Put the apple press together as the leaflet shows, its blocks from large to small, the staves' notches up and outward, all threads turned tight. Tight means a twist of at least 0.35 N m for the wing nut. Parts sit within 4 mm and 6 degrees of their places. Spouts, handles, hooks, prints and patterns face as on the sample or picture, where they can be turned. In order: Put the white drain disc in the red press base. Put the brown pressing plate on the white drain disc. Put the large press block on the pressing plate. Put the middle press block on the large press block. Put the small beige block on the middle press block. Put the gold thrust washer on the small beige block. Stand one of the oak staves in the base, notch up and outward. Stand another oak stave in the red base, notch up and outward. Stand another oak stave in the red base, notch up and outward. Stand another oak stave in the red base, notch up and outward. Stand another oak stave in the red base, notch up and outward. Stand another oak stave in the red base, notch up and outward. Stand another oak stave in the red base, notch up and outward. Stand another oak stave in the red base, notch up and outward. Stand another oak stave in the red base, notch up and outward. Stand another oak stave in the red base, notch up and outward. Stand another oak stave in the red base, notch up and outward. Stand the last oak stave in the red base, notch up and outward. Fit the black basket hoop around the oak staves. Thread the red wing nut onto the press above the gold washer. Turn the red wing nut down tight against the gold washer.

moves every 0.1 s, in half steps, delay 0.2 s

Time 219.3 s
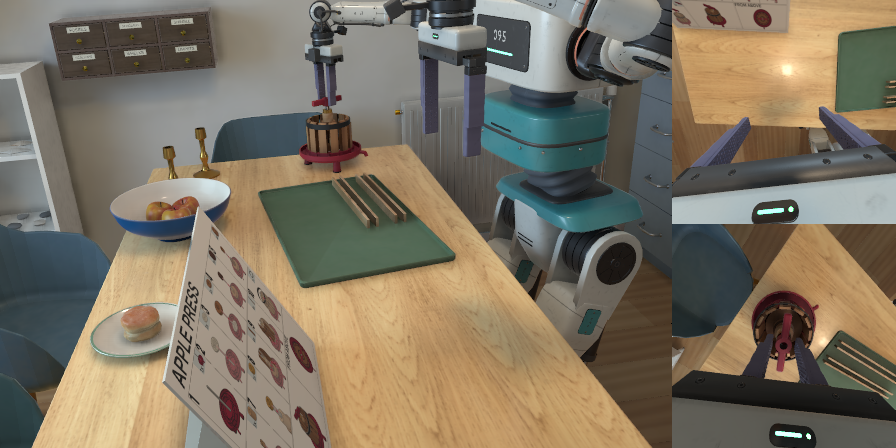C523 R487608739500600500561500420040e561546728 L538570494500600500470500596128e603529466

R500466500
R499468502
R495478506
R489488514
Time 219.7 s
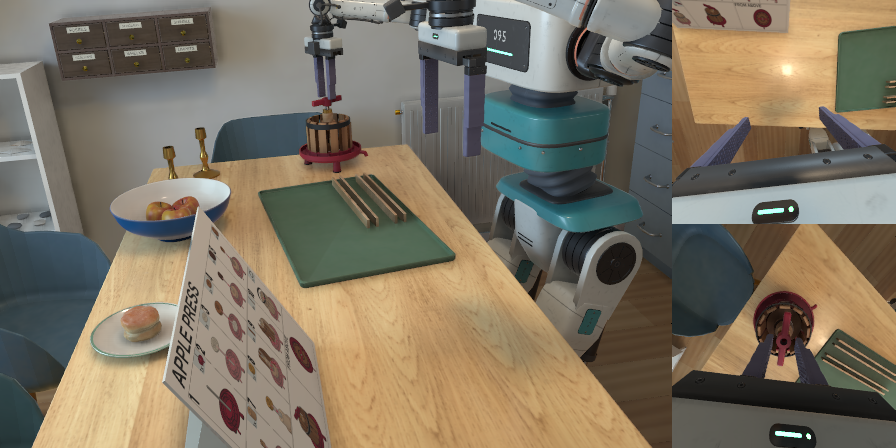C523 R487602739500600500561500420040e560546728 L538570494500600500470500596128e603529466

R478496526
R470500535502502501460
R472504536
R479506534500498500500
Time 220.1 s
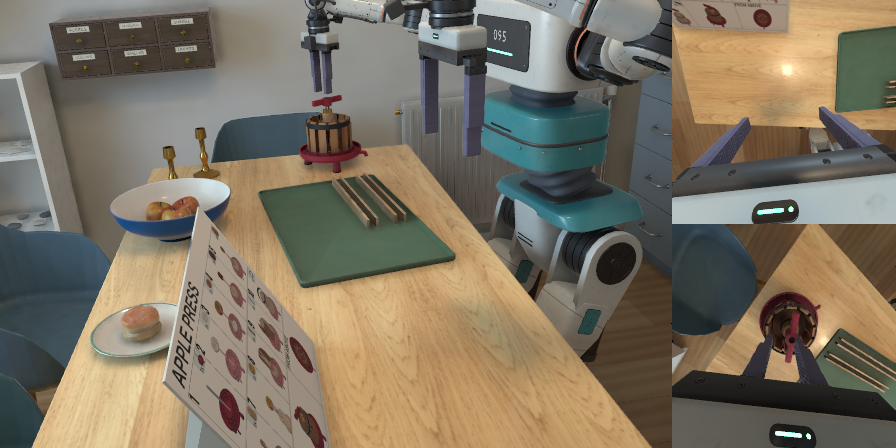C523 R483600744500600500560500420040e556548727 L538570494500600500471500596128e602529466

R499516527500492500500
R522526517502484501500
R547528508502474501500
R560526494502466501500
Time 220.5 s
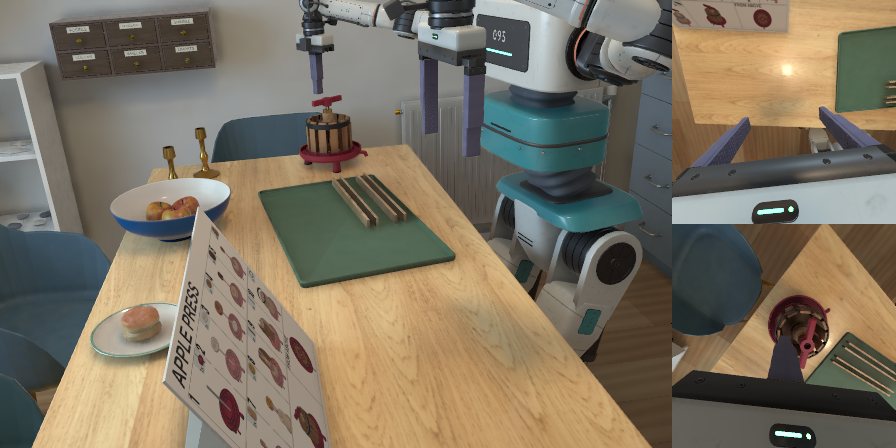C523 R481603750500600499563499423000e549550723 L538570494500600500471500596128e603529466

R566518467500458500500
R560510442500452500500
R534506423498450499500
R500502419498450499500
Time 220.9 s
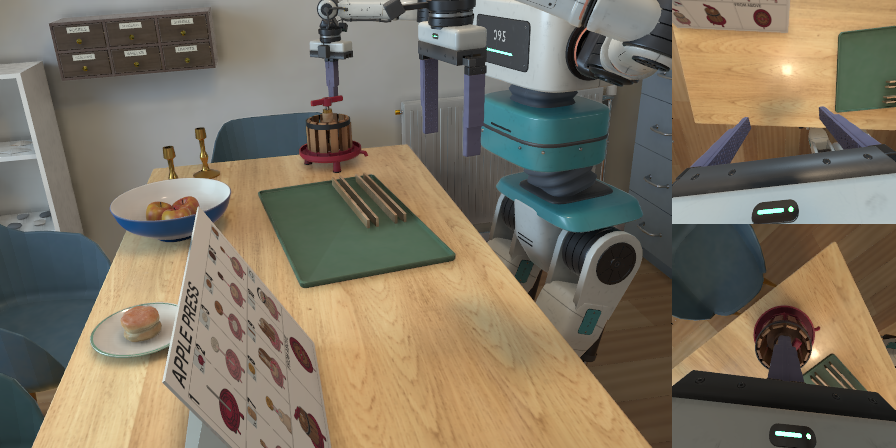C523 R492607748499600501579501439000e566544730 L538570494500600500470500596128e603529466

R461502429498448499500
R432502450498448499500
R420500489498448499500
R420500524499448502500
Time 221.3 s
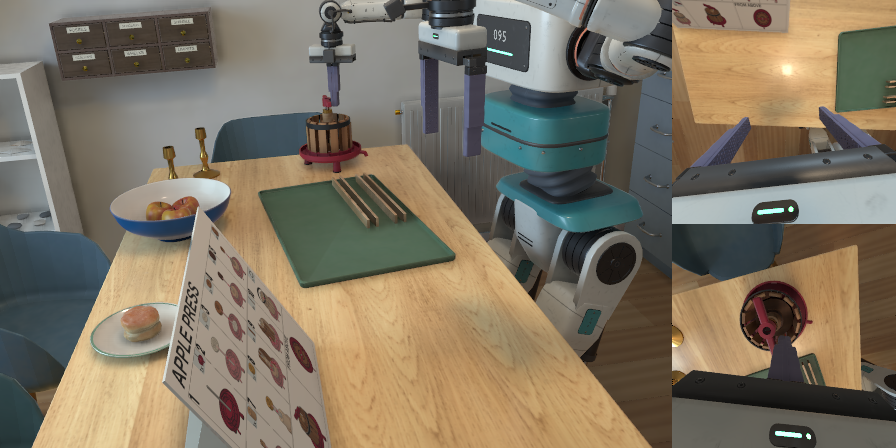C523 R491608731500600501598501478000e568542730 L538570494500600500471500596128e602529466

R444502556500450500500
R474502576502450501500
R512500580502448501500
R545500570502448501500
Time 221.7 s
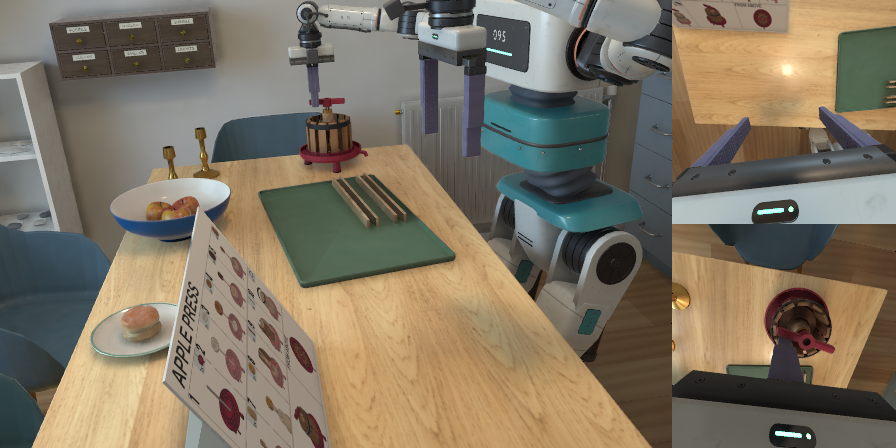C523 R477608737500600499599500517000e551551725 L538570493500600500470500596128e603529466

R571500542502448501500
R583500511502448501500
R573500468500448500500e589454526
R553502435498448499500e567472514
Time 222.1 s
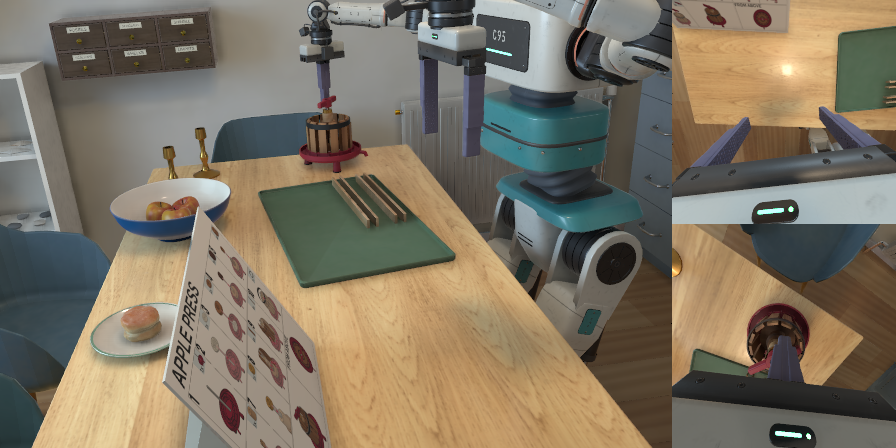C523 R488608749500600500585500553000e557548727 L538570494500600500470500596128e603529466

R518502418498448499500
R484502419500450497500
R446502438498450499500
R424502464498448499500
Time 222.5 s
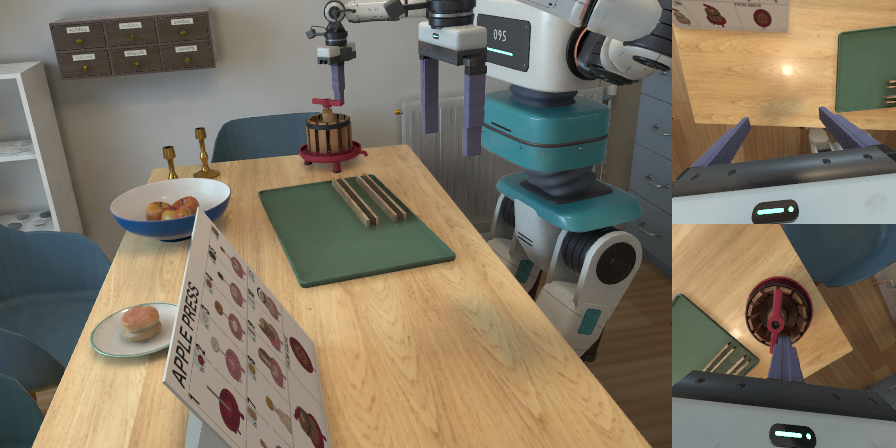C523 R496609738499600500562500579000e571541731 L538570494500600500471500596128e602529466

R420502506499448502500
R428502541499448502500
R459500567500448500500
R492502579502448501500
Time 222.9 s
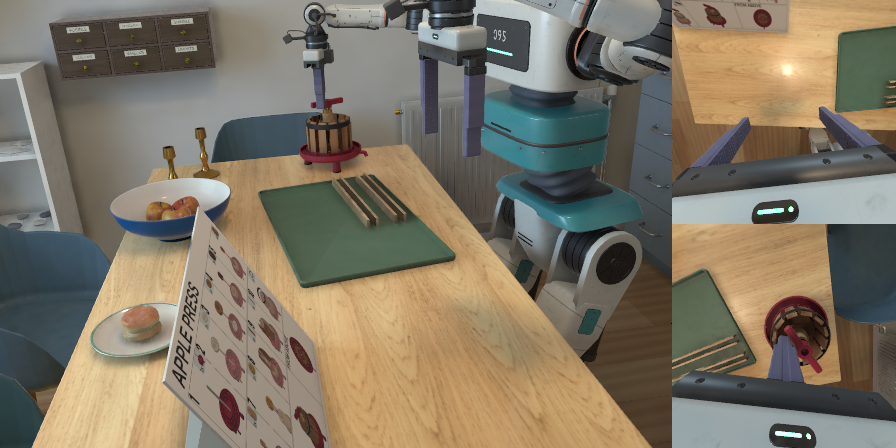C523 R481609732500600500523500597000e557548727 L538570494500600500471500596128e603529466

R528500578503450502500
R560500559502448501500
R578500527502448501500
R581500490503448500500
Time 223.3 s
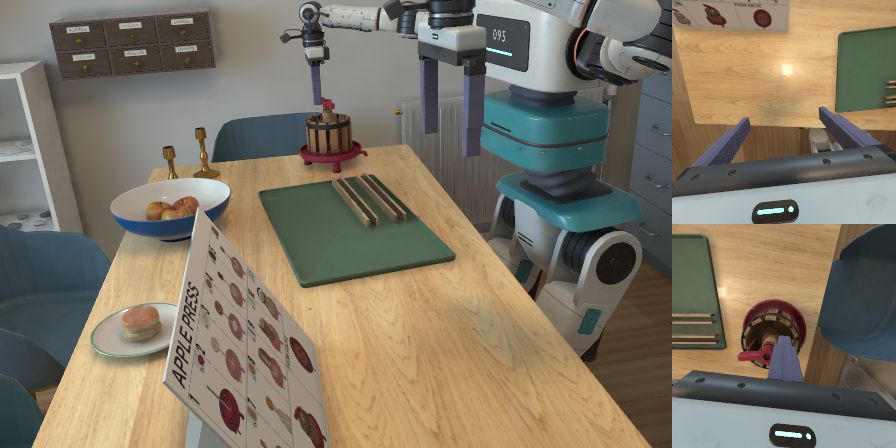C523 R481609747500600499484501599000e551551724 L538570494500600500470500596128e603529466

R566500450501448498500
R540502425498448499500e548476509
R501502417498448499500e506504502
R465502425498450499500
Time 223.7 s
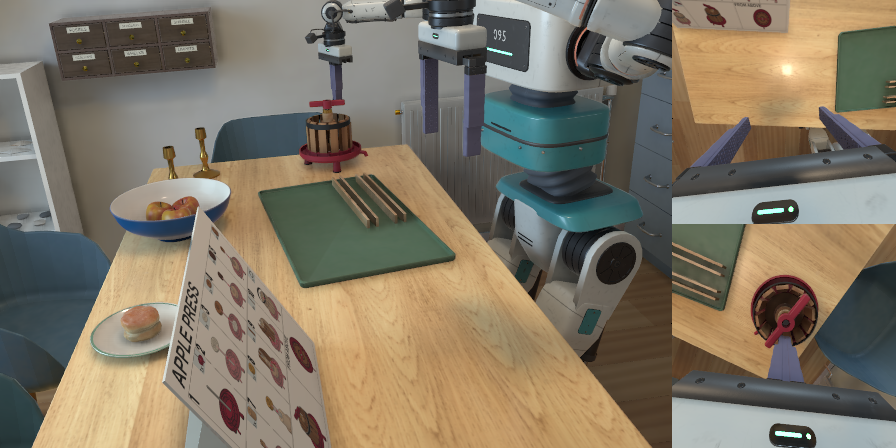C523 R496609743499600501447499585000e569541730 L538570494500600500471500596128e603529466

R434502451498450499500
R418502485498448499500
R422502523498448499500
R438502554499448502500
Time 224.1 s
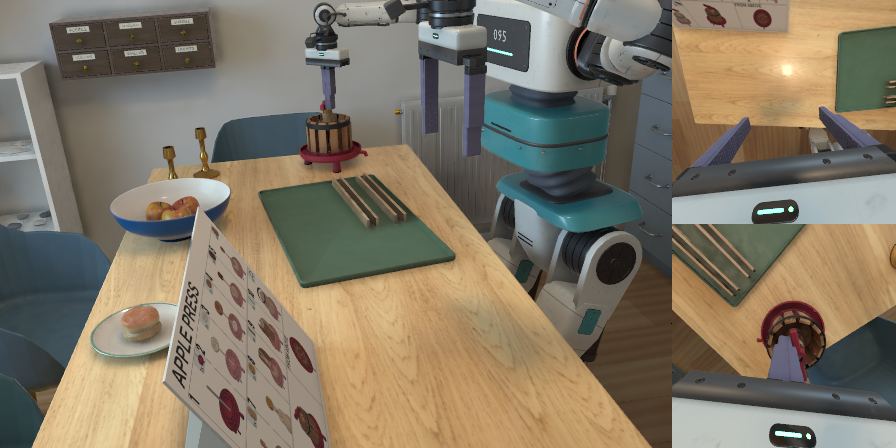C523 R487610730500600500419500559000e564544729 L538570494500600500471500596128e602529466

R475502574502450501500
R510502581502450501500
R545500570502448501500
R569500545502448501500
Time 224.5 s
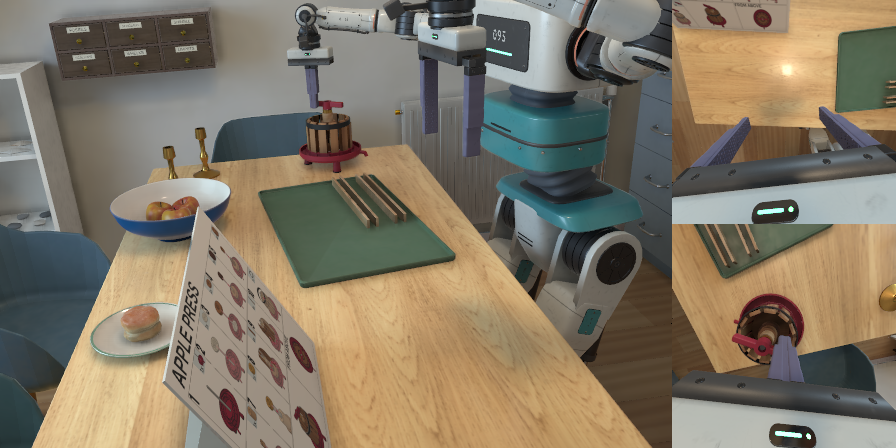C523 R478610741501600499403501524000e550551724 L538570493500600500470500596128e603529466

R579500508502448501500
R579500473501448498500
R558500448501454498500
R531502440498462499500
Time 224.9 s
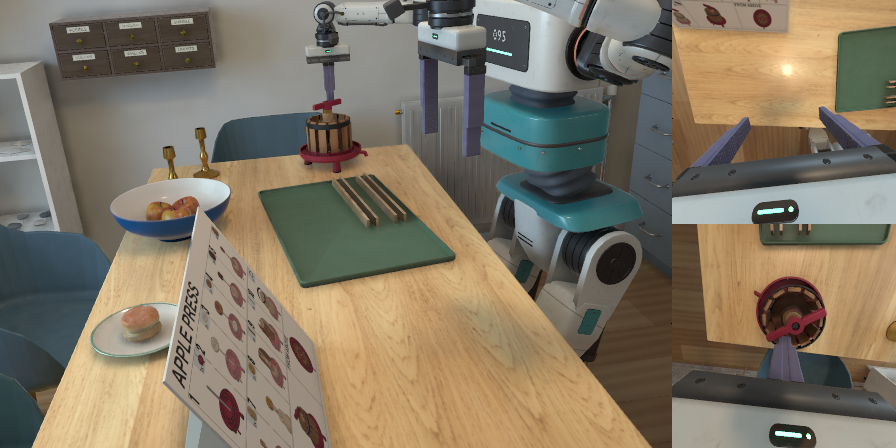C523 R492610748499600500401499485000e562545729 L538570494500600500471500596128e603529466

R510502447498472499500
R497502462498480499500
R495500481498490499500
R498500493
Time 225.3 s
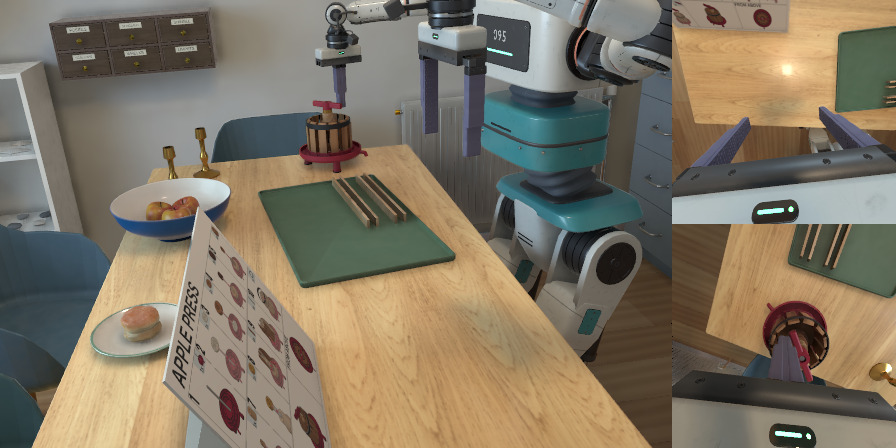C523 R497610737500600501408500460000e572539731 L538570494500600500470500596128e602529466

hold
R498500499500500500500
hold
R500498500
R500488500
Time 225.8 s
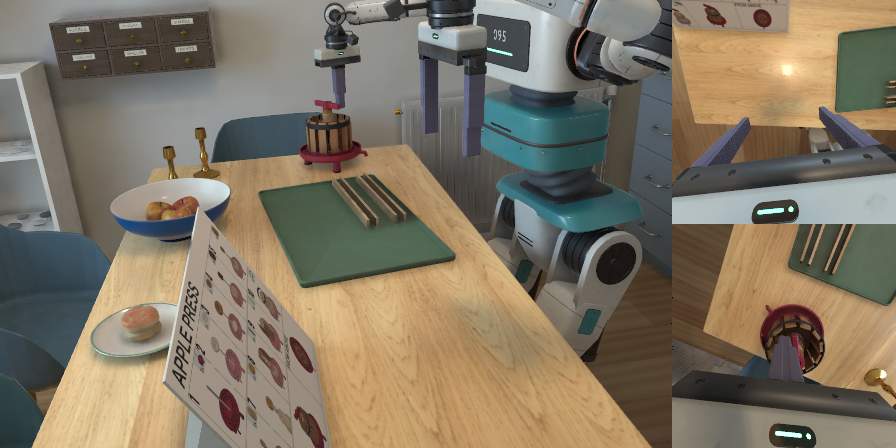C523 R497610735500600500409500457000e572540731 L538570494500600500471500596128e602529466

R500476500e502508501
R500468500
R499470502
R491480505
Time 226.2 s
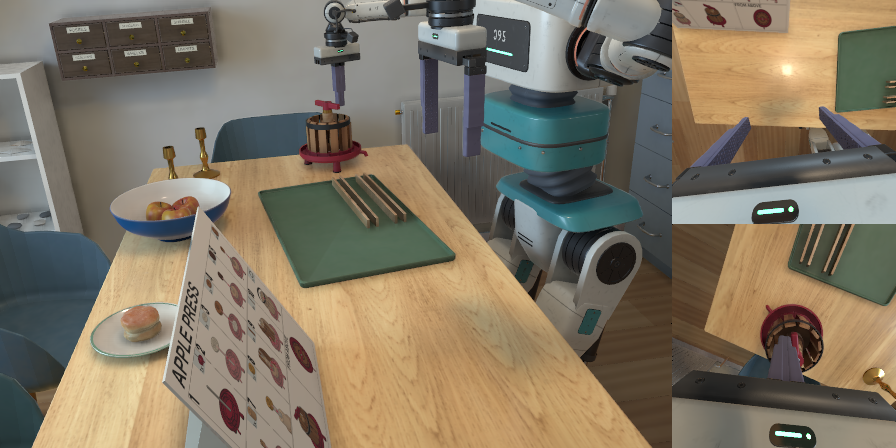C523 R497609735500600500410500457000e572540731 L538570494500600500471500596128e603529466

R478492508500500500540
R467500513500500500540
R461502515500500500540
R465500513500500500540
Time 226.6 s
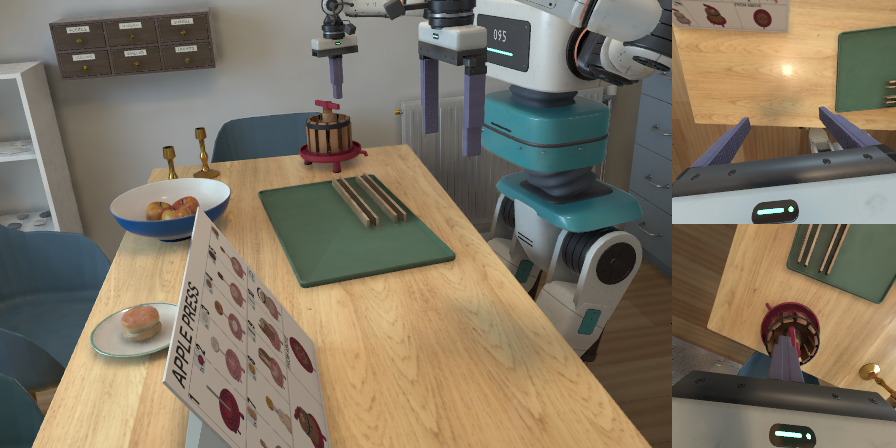C523 R495603736500600500410500457000e569542730 L538570494500600500470500596128e603529466

R474500510
R487500507
hold
hold
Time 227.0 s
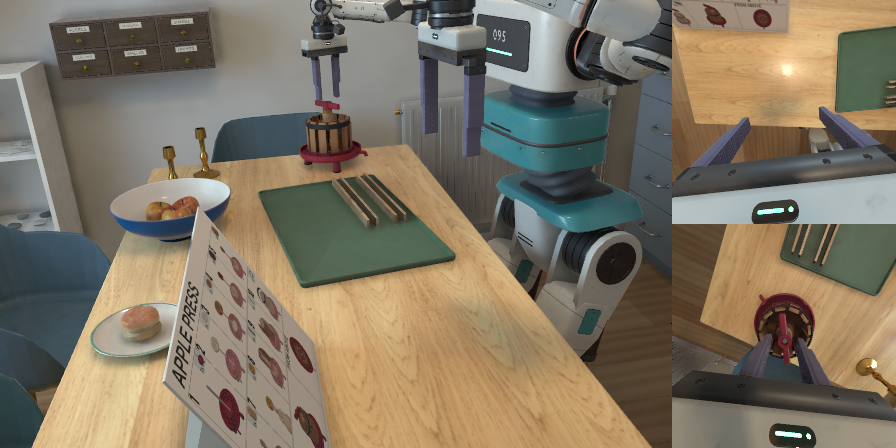C523 R487603739500600499409500457046e561546728 L538570494500600500471500596128e603529466

hold
hold
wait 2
R500514500
R500526500
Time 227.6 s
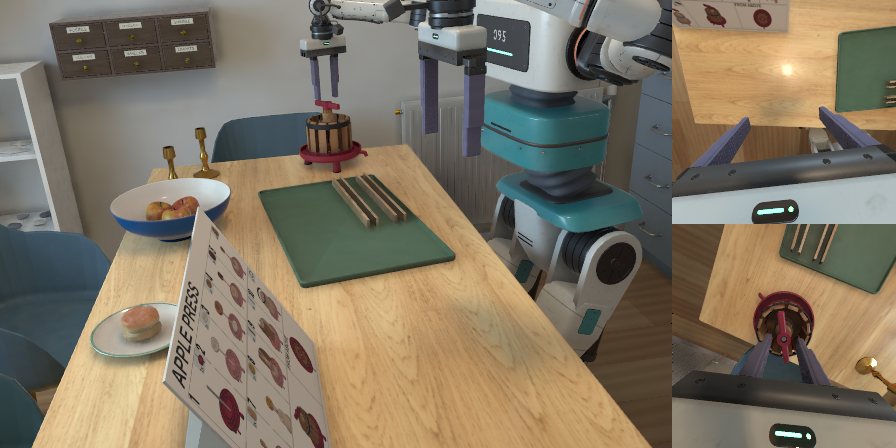C523 R487603740500600500409500458046e560546728 L538570494500600500470500596128e603529466

R502532501
R502530501
R500518500
R500506500
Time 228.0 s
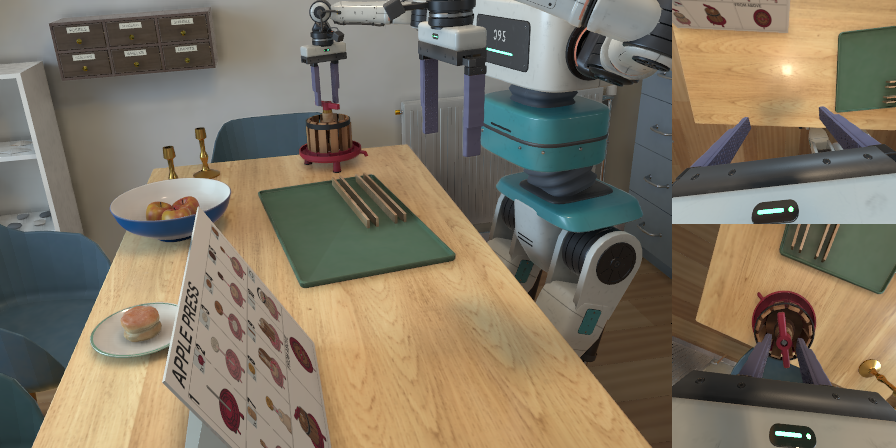C523 R487609740500600500409500458046e561546728 L538570494500600500471500596128e603529466

hold
R500500500501500498460
R500500500501500498460
R500500500500500500460
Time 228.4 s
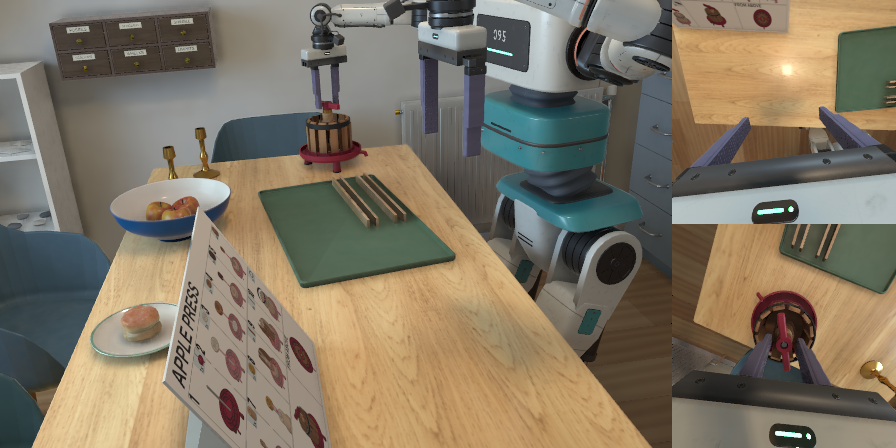C523 R487610740500600500409500458046e561546729 L538570494500600500471500596128e603529466

R500500500500500500462
hold
hold
hold
hold
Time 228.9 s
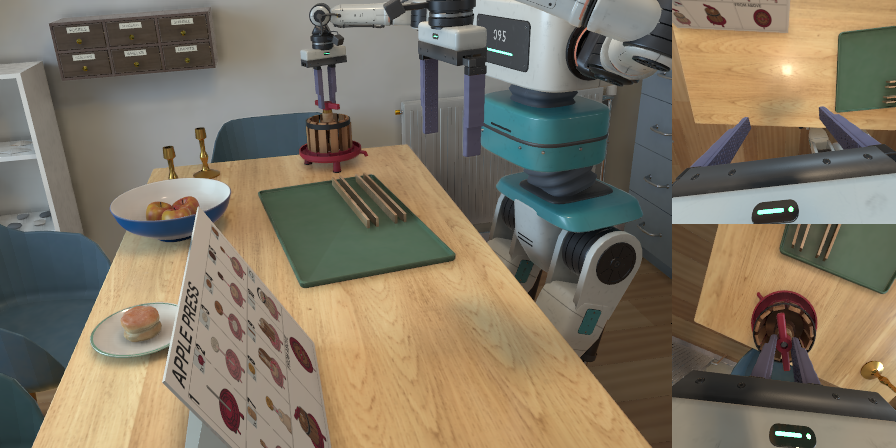C523 R487610740500600500409501458027e561546728 L538570494500600500471500596128e603529466

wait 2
R500506500500512500500
R500512500500530500500
R500514500500548500500
R500514500500562500500
R500514500500566500500
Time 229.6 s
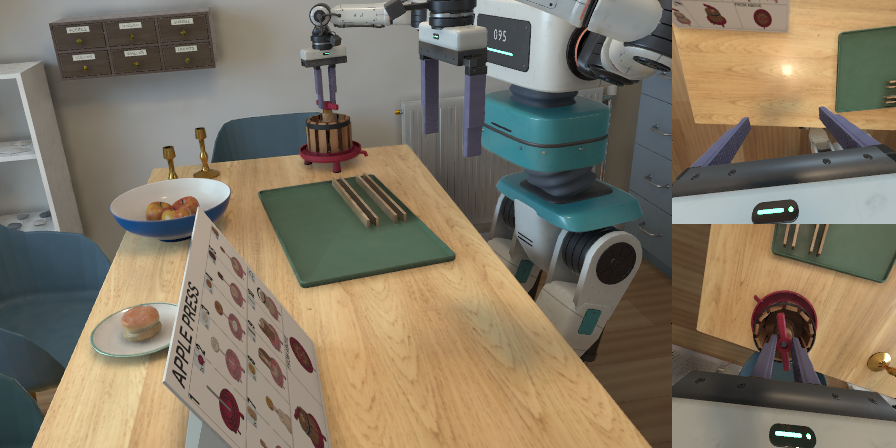C523 R487610740500600500406500467027e561546728 L538570493500600500470500596128e603529466

R500514500500564500500
R500514500500560500500
R500514500500554500500
R500514500498546499500
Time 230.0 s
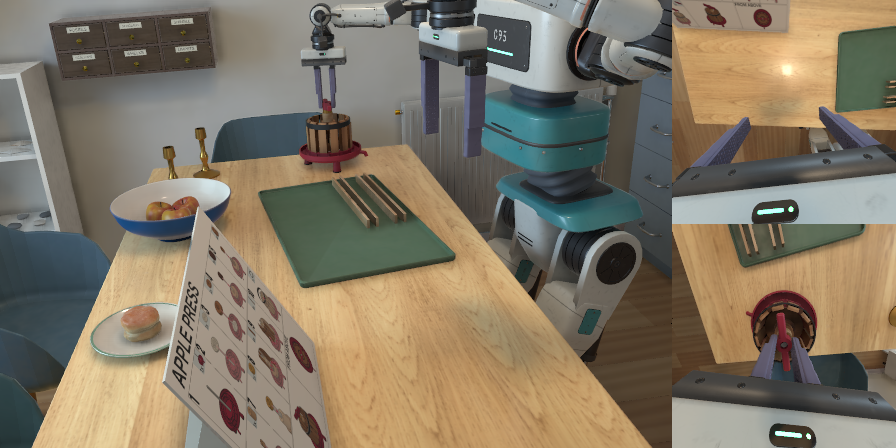C523 R487611740500600500402500519027e561546728 L538570493500600500471500596128e603529466

R500514500498542499500
R502512501500540500500
R502512501501538498500
R502512501501540498500
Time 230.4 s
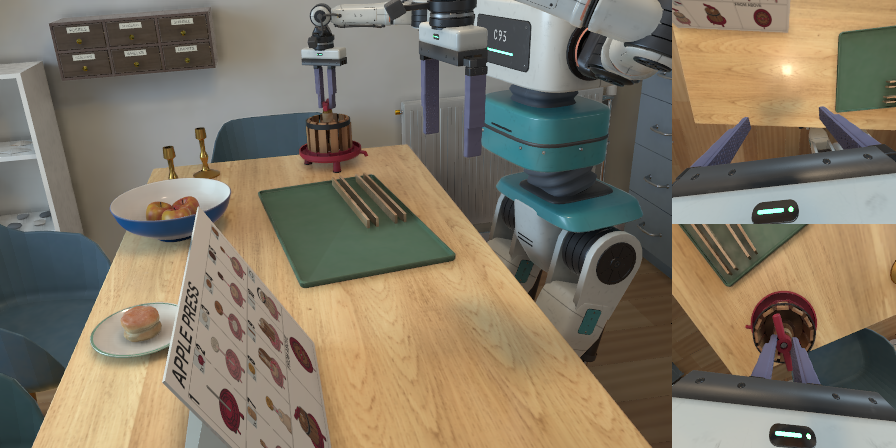C523 R487611739500600500413500550026e561546728 L538570493500600500470500596128e603529466

R502512501501540498500
R502512501501532498500
R499502502500498500500
hold
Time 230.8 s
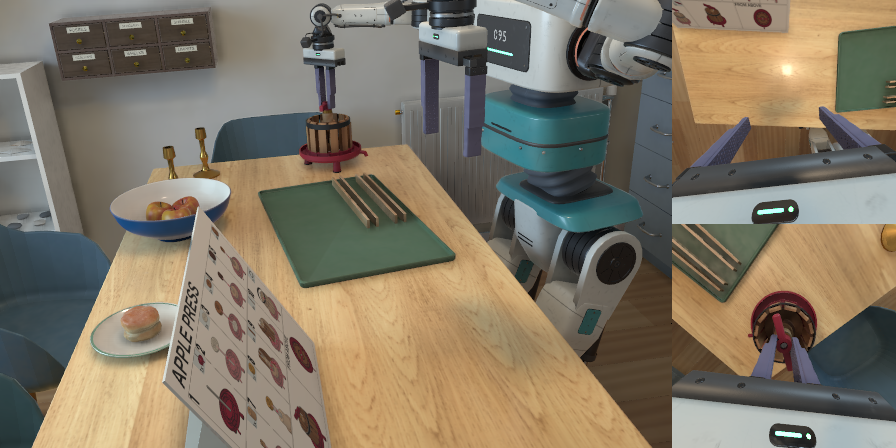C523 R487611739500600500428500569026e561546728 L538570493500600500470500596128e603529466

hold
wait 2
R499508502500498500500
R499514502500502500500
R499516502500510500500
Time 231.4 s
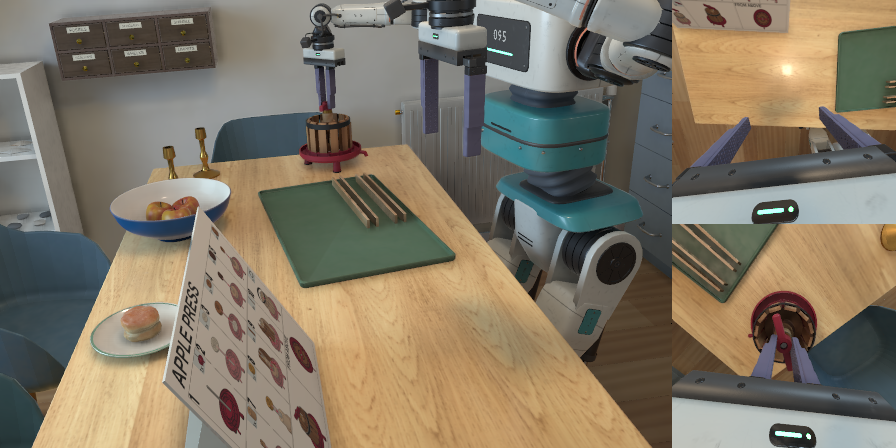C523 R487611739500600500427500568026e561546728 L538570493500600500471500596128e603529466

R499516502500518500500
R499516502500518500500
hold
hold
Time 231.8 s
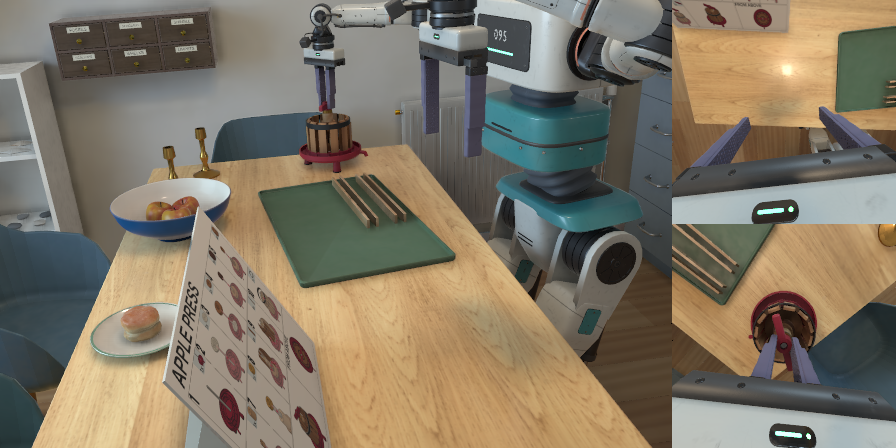C523 R487611739500600500430500571026e561546728 L538570493500600500471500596128e603529466

R499508502
R499504502500508500520
R499502502
hold
hold
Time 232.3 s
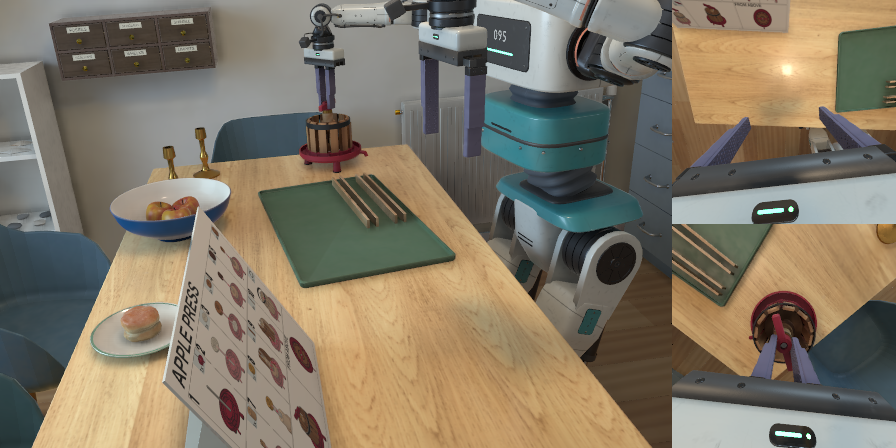C523 R487611739500600500431500572026e561546729 L538570493500600500470500596128e603529466

hold
hold
R500486500
R501468498500500500524
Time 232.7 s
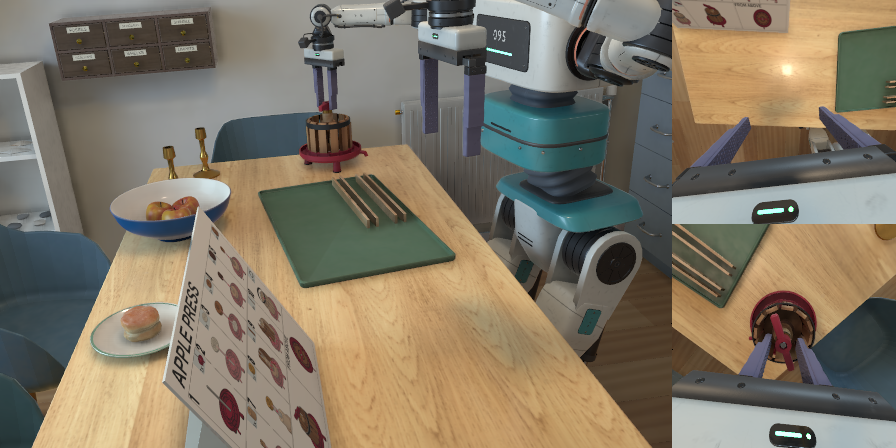C523 R487611740500600500433500574046e561546729 L538570494500600500470500596128e602529466

R506444495
R515426487
R531424473
R548432461
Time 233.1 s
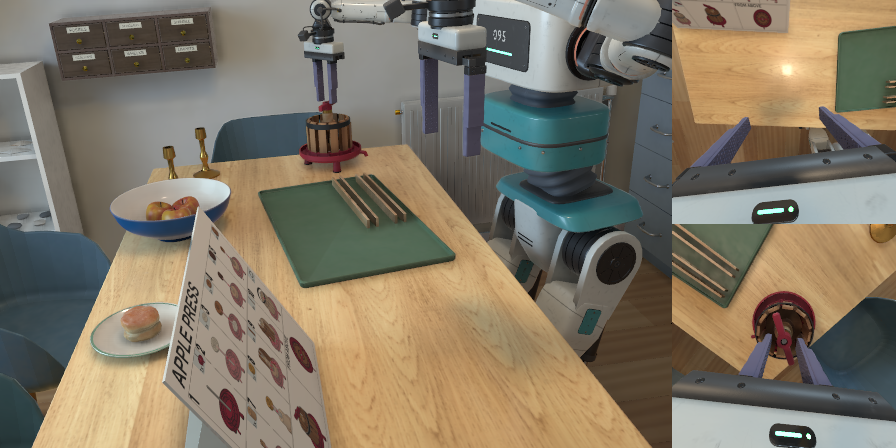C523 R487606739500600500433500574046e562545729 L538570494500600500471500596128e603529466

R554438456
R550442458
R538458467
R524474478
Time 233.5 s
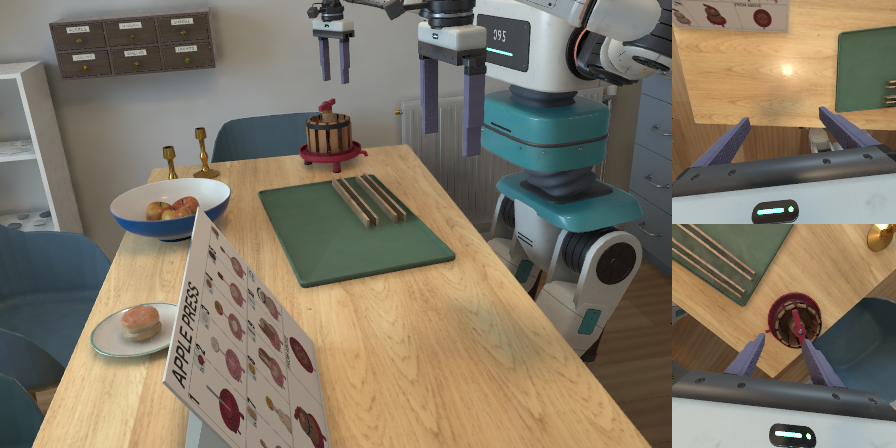C523 R496589732499600501433499574070e569541730 L538570494500600500471500596128e602529466

R511488489
hold
hold
hold
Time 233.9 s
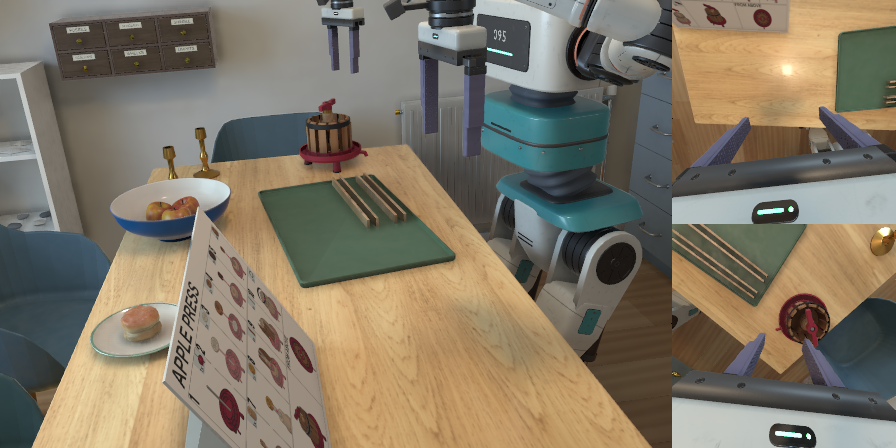C523 R502582727499600500433499574070e573539731 L538570494500600500471500596128e602529466

hold
hold
hold
hold
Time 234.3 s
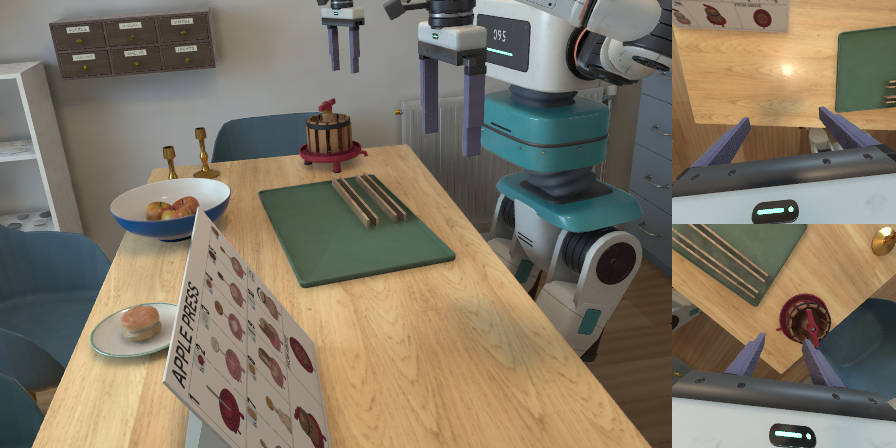C523 R502582726499600500433500574070e573539731 L538570494500600500471500596128e603529466

hold
hold
hold
hold
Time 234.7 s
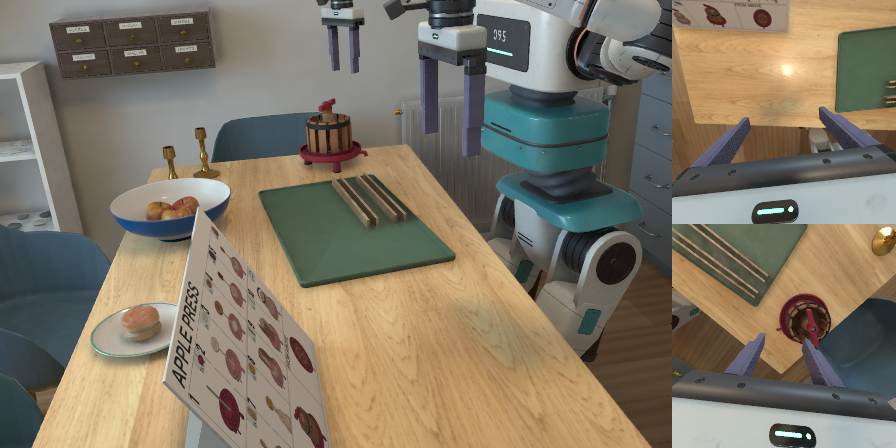C523 R502582726500600500433500574070e573539731 L538570494500600500471500596128e603529466

done
